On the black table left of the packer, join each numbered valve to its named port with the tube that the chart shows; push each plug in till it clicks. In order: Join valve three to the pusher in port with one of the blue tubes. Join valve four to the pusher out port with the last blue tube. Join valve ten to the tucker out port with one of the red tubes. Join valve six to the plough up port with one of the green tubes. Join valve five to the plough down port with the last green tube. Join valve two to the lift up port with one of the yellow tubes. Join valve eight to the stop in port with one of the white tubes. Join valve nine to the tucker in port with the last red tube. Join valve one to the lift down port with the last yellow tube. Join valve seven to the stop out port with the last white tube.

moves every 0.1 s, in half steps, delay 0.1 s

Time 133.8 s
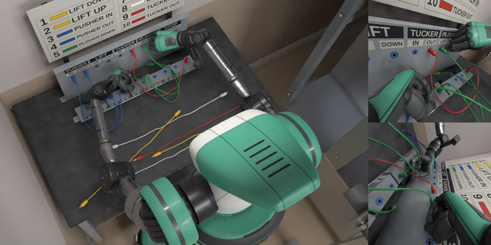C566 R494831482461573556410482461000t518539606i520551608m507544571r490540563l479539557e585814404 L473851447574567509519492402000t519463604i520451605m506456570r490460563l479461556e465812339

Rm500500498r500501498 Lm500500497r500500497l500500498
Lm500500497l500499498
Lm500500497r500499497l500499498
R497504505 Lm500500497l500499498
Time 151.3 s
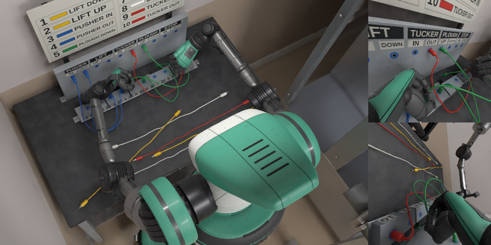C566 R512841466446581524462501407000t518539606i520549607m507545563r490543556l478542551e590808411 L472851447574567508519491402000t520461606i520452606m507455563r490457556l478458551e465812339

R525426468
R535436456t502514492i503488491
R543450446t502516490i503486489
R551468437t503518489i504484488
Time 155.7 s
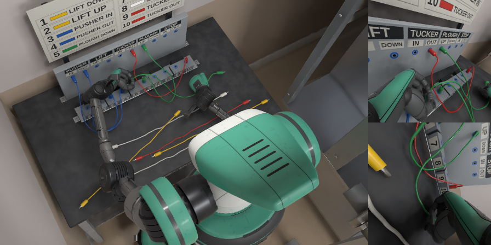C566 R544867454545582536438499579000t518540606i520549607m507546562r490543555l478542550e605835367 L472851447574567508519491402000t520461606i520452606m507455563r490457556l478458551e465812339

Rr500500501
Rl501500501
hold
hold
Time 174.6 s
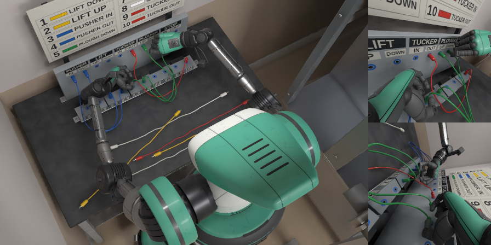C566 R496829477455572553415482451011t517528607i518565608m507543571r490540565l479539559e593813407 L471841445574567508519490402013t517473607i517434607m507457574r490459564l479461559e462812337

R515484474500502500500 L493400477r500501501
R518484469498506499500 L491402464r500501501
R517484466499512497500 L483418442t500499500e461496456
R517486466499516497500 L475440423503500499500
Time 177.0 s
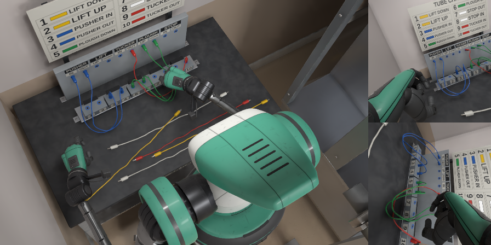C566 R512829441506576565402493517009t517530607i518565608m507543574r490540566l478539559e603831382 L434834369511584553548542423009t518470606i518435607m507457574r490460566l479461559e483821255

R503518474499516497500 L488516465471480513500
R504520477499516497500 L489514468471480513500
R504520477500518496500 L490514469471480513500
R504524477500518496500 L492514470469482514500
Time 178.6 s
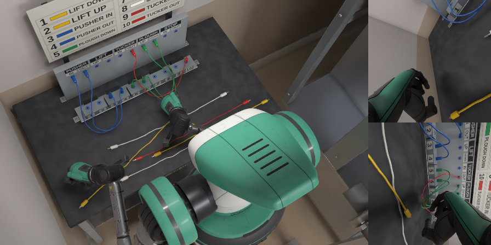C566 R516852425544574551423502564009t517530607i518564608m507543574r490540566l478539559e596834375 L427848341464585462577504436009t518470606i518435607m507457574r490460566l479461559e483825262

R502534492e501502491 L509542457477492512500
R501530494 L513554450483494506500
R502526497500500500500 L513554459491498504500
R501520498 L511546474
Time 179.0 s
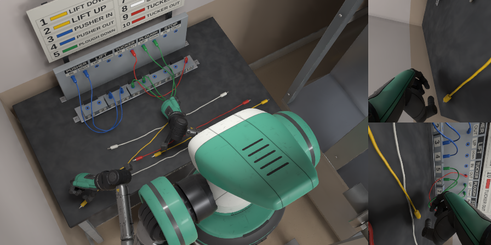C566 R517859424545574549425502566009t517530607i518564608m507543574r490540566l478539559e596834373 L429858331460574446580500441009t518470606i518435607m507457574r490460566l479461559e484824259

R500512500 L505526487500500500500
L502510497
hold
hold
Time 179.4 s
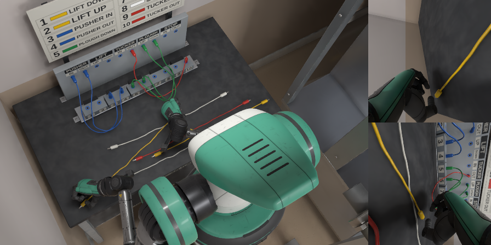C566 R517861424545574549425502566009t517530607i518564608m507543574r490540566l478539559e597834373 L430862328460574446580500440009t518470606i518435607m507457574r490460566l479461559e486822256

hold
hold
R500498500
R501496498
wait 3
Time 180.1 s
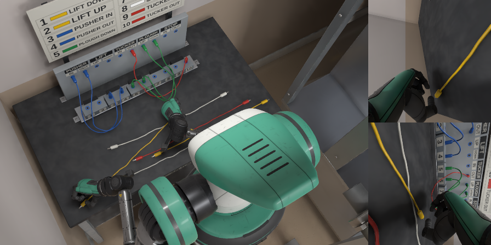C566 R517861423545574549425502566009t517530607i518564608m507543574r490540566l478539559e597834373 L430862328460574446580500440009t518470606i518435607m507457574r490460566l479461559e486823256

R499514502 L502512497500512500500
R499528502499502497500 L503522495500522500500
R497528501 L503526495500516500500
R495520504500500500500 L501522498
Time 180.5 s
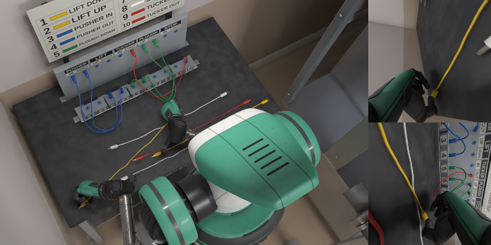C566 R517865424547574548426504567009t517530607i518564608m507543574r490540566l478539559e597834372 L430866328455574450574500433009t518470606i518435607m507457574r490460566l479461559e486820253

R489514510 L502516501
R485510514 L502510501
R485508514 L500506500
R486504513 L500504500
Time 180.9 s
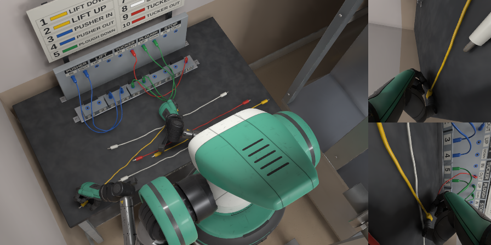C566 R514868426547574548426503567009t517530607i518564608m507543574r490540566l478539559e594834373 L430869328454574451574500432009t517470606i518435607m507457574r490460566l479461559e486819252

R492504507
Ri500501501
hold
Rt500502500i500499501 Lt500498501i500502501
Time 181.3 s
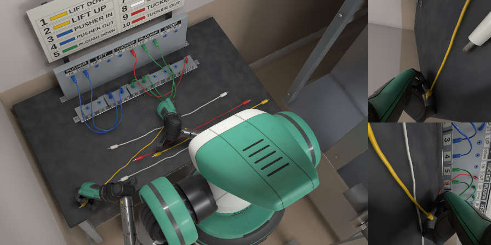C566 R513868427546574548425503567008t517530606i518563607m507543574r490540566l478539559e592834373 L430869328454574451574501432009t517470606i518435607m507457574r490460566l479461559e486820252

Rt500505500i500496501 Lt501496500i501505500
hold
Rt500504500i500496501 Lt501497500i501505500
Ri500495501 Li500505500
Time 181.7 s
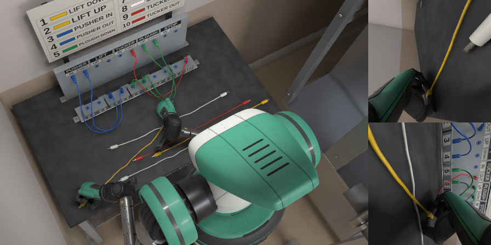C566 R512868427546574548425503567003t517534607i518561608m507543574r490540566l478539559e592834373 L430869328454574451574501432004t517466606i518439607m507457574r490460566l479461559e486820252

Rt501502498i501496498 Lt500498500
Rt502512493i503487493m500500497r500501498l501500498 Lt500499499i500503499
Rt503521486i505480486r500500497 Lt501490494i502511494m500500498r500499498l500499498
Rt503522486i504479486m500500497l501500497 Lt503482488i504518487m500500497r500500497l501500497
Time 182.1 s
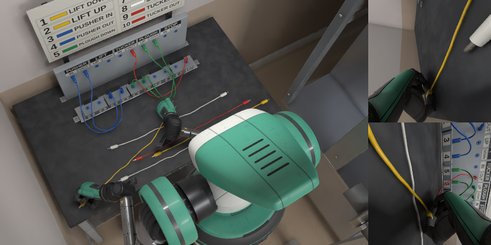C566 R513868427546574549426502567001t518535606i520559607m507543573r490540564l479539558e592834373 L430869328454574451574501432002t517466606i518441608m507457574r490460566l479461559e486820252

Ri503478485m500500497r500500497 Lt503479487i504520486m500500497l501499497
R503504499t503522485i505478485m500500497r500500497l501500498 L500502500t503478486i505522485m500500497r500500497l501499498
R501496498m500500497r500500497l500500498 L502496501t503478486m500500497r500500497l500500498
R499488497t503522485i505477484m500500497r500500497l500500498 L503488502m500500497l500500498
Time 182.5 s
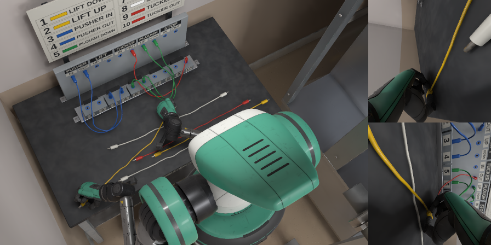C566 R513868427546574548425503567001t518536606i518559608m507543569r490540561l479539555e592834373 L430869328454574451574501432001t518465606i519442608m507457570r490460562l479460556e486820252

R496478495t502521486i505479485m500500497l500500498 L504478505t503479486i504520485m500500497r500500497l500500498
R494474494t501517489i504482489m500500497r500501497l500501498 L506472506t502483489i503517489m500500497l500499498
R495472493t501513492i503486492m500500497l500501498 L506470506t501487492i502513492m500500497r500499497l500499498
R494472494t500510493i502489493m500500497l500501498 L506474506t501490494i501511493m500500497l500499498
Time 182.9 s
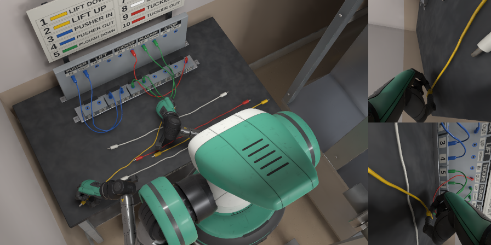C566 R512863426546574548425503567001t519535607i518559609m507543565r490540558l479540553e592834373 L431864329454574451574500432001t518465606i520442608m507457566r491460559l479460553e486820252

Rm500501498r499501499 L504484505r499499498l500499498
R498494499t500511494l500501499 Lt503491496m500499498
hold
Rm500501500r500502499 Li502510494m500498499r500498499
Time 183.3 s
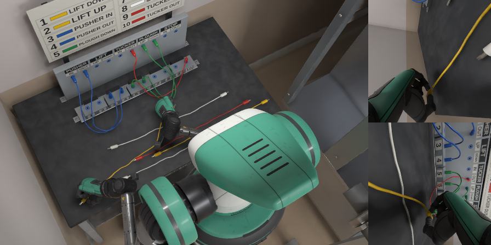C566 R511860425546574548425503567002t518535606i518558608m507544562r490541556l478541551e590834373 L432861330455574451574500432002t518466606i518442608m507456563r490459557l478458551e486820253

hold
L500498504
L505486526
L512470551e483528545
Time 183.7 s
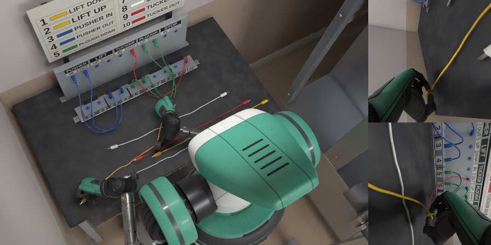C566 R511860425546574548425503567002t518535606i518558608m507545562r490543556l478541551e590834373 L432860332454574451574500432002t518466606i518442608m507455562r490457556l478458551e486822255

L514458571505500496500
L515452581511500490500
L514452582517502482500
R500494500 L512454579525502477500
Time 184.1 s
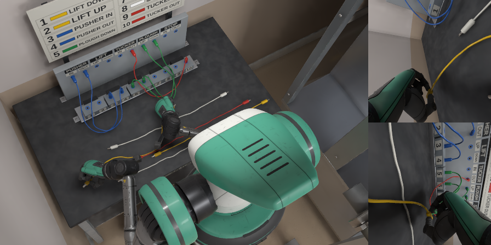C566 R511860425546574548425503567002t518535606i518558608m507545562r490543556l478541551e590834373 L435852346458579455574500432002t518465606i518442608m507455562r490457556l478458551e483828266

R496468495 L511454573527502477500
R490440489 L509456572527502477500
R485418486e470492512 L509456572527502474500
R480404486e458488517 L506458573527502474500
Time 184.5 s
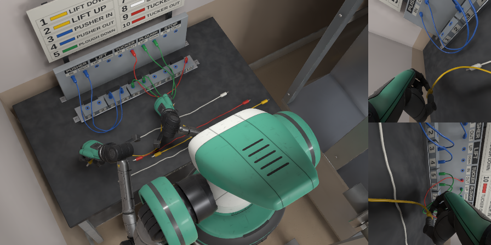C566 R510852424546574548425503566002t518535606i518558608m507545563r490543556l478541551e589834374 L438843363473592472573500431002t519465606i518442608m507455562r490457556l478458551e483833282

R478398487t502514492i503487492e446484517 L506458573527500477500
R472400488t502516491i503485491 L506458573527500477500t500489493i502511493e495502571
R468408491504488498500t503518489i504483489 L506458573527502474500t500490494i502510494e475492559
R462418494507476495500 L503458574527502474500t500489494i502511493e471488555
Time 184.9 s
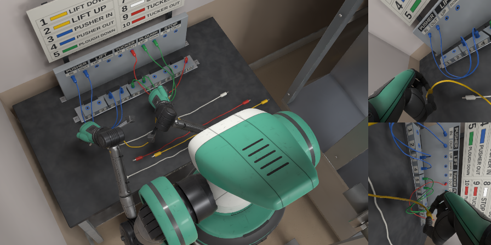C566 R504830421546574549424503565002t518535606i519558608m507545563r490543556l478541551e578830377 L440834380491599491572500431002t518465606i518442608m507455562r490457556l478458551e482835298

R457432498508470493500t501513493i502487492m500500499r500501499l500501499 L503458574528500475500t501486493i503514492e467484548
R453446501508466493500t500511494i502489494 L503460574528500475500t501484491i504516490e476486546
R448456507506464494500t501512494i502488493e480472542 L502460575527502477500t501482489i504518488e471482541
R442466508505464496500t502514492i501486491m500500501l500500501e483466546 L502462575527502477500t502480487i505519486e477482540
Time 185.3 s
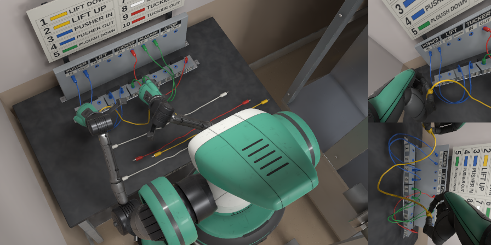C566 R493815421534568565410504543002t518535606i519558608m507545562r490544555l478542550e570824385 L442824399512598513572501430002t518465606i518442608m507455562r490457556l478458551e474830312

R437474509502464497500t502517490i503484489r500500501 L500464576528500475500t502478485i505521484e475480534
R433482512500464500500t502519488i502482487 L497468577528500475500e483482534
R432490514498464503500t503521486i504480485e493474533 L491480578528502475500e481482528
R434496515496464507500t504523484i505478483e503464550 L488498576528502475500e487486518
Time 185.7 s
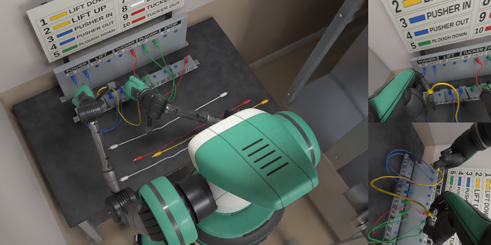C566 R480811423519567572402505521002t518535606i519558608m507545563r490543556l478542551e566819390 L442818415528591530571501430002t518465606i518442608m507455562r490457556l478458551e471827319

R436504518492464509500e510466547 L485532558528500475500e493500492
R438508519491464511500i505478484e510478531 L484564539527498477500e507514472
R442514520492464514500i505479484e514480531 L486588520526498476500
R446518522490466517500e518482529 L493598508525500477500
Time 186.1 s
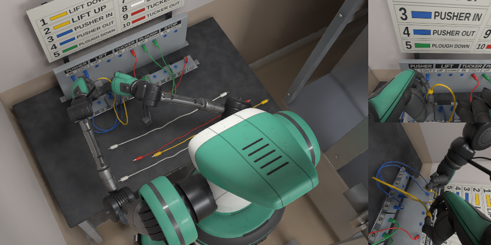C566 R465811427496570571400500495002t521535607i518557608m507545563r490543556l478542551e566813398 L440826427544577546571502429002t518465606i518442608m507455562r490457556l478458551e469826319

R453526526487468518500 L497598501517500487500e515518462
R456530528489468519500 L498590499508498493500e500508465
R462536529490468522500 L499574497t503476484i505523484
R468536530490468522500t500524483i505480485 L499554497
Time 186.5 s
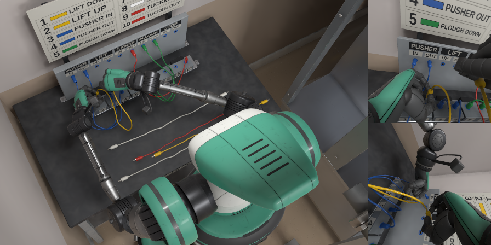C566 R452818432468573561406485469002t522535607i518557608m507545563r490543556l478542551e570810403 L439846428551567554571502430002t518465607i519442608m507455562r490457556l478458551e473830311

R474538533490470522500 L501530498
R473538538490472524500
R471540546492478521500 L500502500i505522484
R471542555494486515500 Lt502480488i504519488m500500499r500499499l500499499
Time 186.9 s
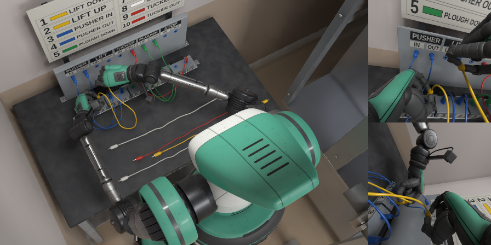C566 R445825440446569548418469453001t522535607i518557608m507545563r490543556l478542551e570807406 L440850428551567554571503430002t518465607i519442609m507455562r490457556l478458551e473830311

R473536551497492510500 Lt501485491i503515491r500499498
R480526539 L500500500t501487493i503513493r500499499
R491516520
Lm500500501r500500501
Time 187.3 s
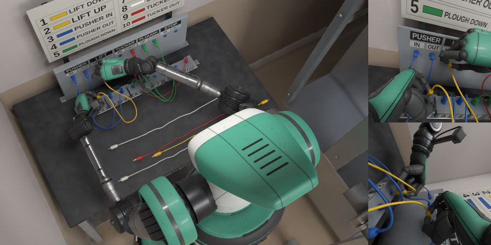C566 R440831448442568545421465450001t522535607i518557608m507545563r490543556l478542551e563803405 L439850428551567554571502430002t518466607i518443609m507455561r490456555l478457550e473830311

Rt498521485i504483488m500500499r500500499l501500499
Rt497516489i503486492m500501498r499501498
Rt497512492i502490494l500500499
Ri502490494
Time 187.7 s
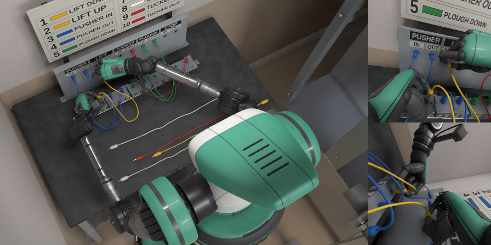C566 R440831448442568545421465450002t520535607i518558609m507546561r490544555l478542550e562803404 L440850428551567554571503430002t518466607i518443609m507455562r490456556l478457550e473830311

Rm500499501r500499501
R500502500
hold
hold
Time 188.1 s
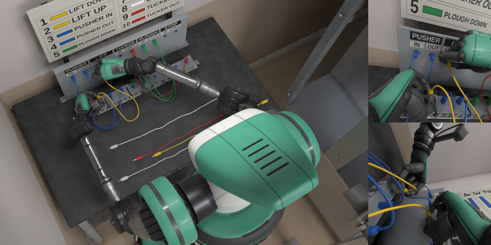C566 R440831448442568545421465450002t517535606i518558609m507545562r490543555l477542550e562803404 L440850428551567554571503430002t518466607i518443609m507455562r490456556l478457550e473830311

hold
R499496502498502499500 L498502499500502500500
R498494503497504498500 L498504496502502501500
R496496502 L499504497
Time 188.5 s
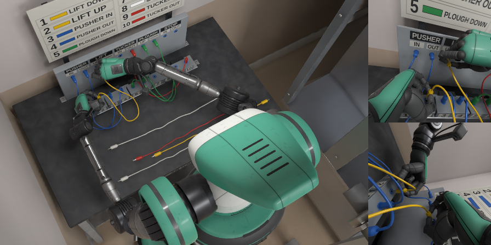C566 R440831449443568545420465451002t517535606i518558609m507545562r490543556l477542550e562803404 L439850428551567554571503429002t518466607i518443609m507455562r490456556l478457550e473830311

R496500502 L500506500
R497500505t502511494l501500501 L500506500
R498498508 L500506500
R497498505 L500506500
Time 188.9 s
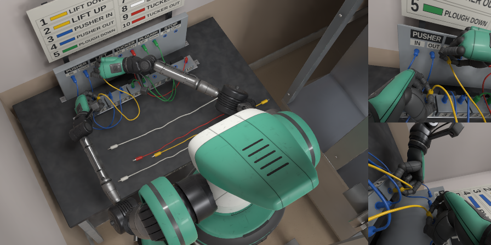C566 R439831450443569545419465452002t517535606i518558609m507545562r490543556l478542551e560801404 L439852428551567554570503429002t518466607i518443609m507455562r490456556l478457550e473830311

R497496505 L500506500
R498496508500502500500 L498508499
R498496508t501512493i503488492 L497512498t501485491i503514491l500501501
Rt501515492i503486491m500500501 Lt501482490i503516490
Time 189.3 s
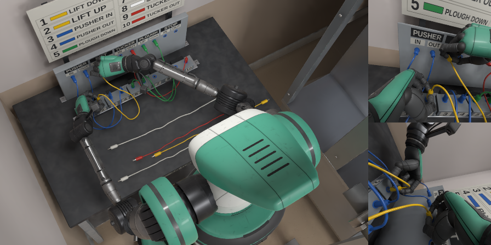C566 R439830451444569545419465453002t519535606i519558608m507545562r490543556l478542551e559800404 L439852428551567554570504429002t519466607i518443609m507455562r490456556l478458550e473830311

R498500503t501517490i503484489 Lt501480488i504518488
Rt501519489i500482488 Lt501478486i504520486
Rt502521487i503480486 Lt502476484i505521484l501500500
Rt502523484i505478484 L500506500t502474482i505523482
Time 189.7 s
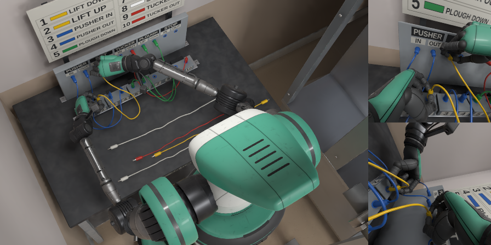C566 R439830451444569546419465453002t519535606i519558608m507545563r490543556l478542551e559800404 L439853427551567554570504429002t519466607i519443609m507455562r490456556l478458551e473830311

hold
hold
hold
R497500505 L498506499
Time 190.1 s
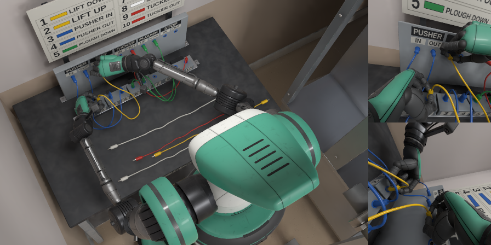C566 R439830451444569546419465453002t519535606i519558608m507545563r490543556l478542551e559800404 L439853428551567554571504429002t519466607i519443609m507455562r490456556l478458551e473830311

R498498508t502518489i504483489 L498510499
R498498508t500507497i501493497 Lt501480487i503517487m500501503r500502502l500501501
Rt500499500i501500500 L498510499t499492495i501505495m500501506r500501503l501502505
R498502503t499498500i500501500 L498506499t498501499i499496499m500502508r500503508l500501505
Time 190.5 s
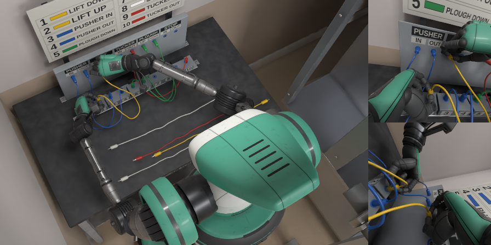C566 R439830451443569545419465453002t519535607i518558608m507545563r490543556l478542551e558800404 L439853427551567554571504429002t519466607i519443609m507455564r490457557l478459551e473830310

R500504500i500503500 L500500500t498503499i499494499m499500506r500502507l501502507
R500504496t500497501 L501496503i498495500m499500506
R501502494t500497500i500503500 L502494504t499503500i499496500
R507502488t500498500 L503486502t500501500m500500502r500500502l500500501
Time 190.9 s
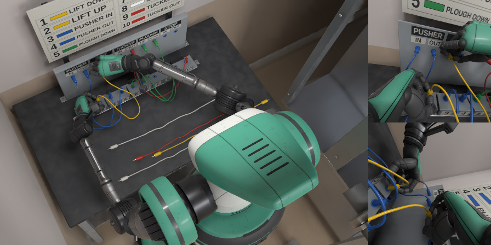C566 R438830451444569546419465453006t519532607i518561608m507545563r490543556l478542551e559800404 L439853428551567554571503429007t517468606i518437607m506456573r490460564l479461559e473830310

R511502481t500500499m500500502r500499501l500499501 L503478502i500500501m500500501
R511500481t499501500m500499505r500499502l501498504 L502474501t500499500i500501500
R509500484m500498507r500498506l500499503 L502480501i500502500
R506500490i499500499m500499507r500499504l501498506 L500490500
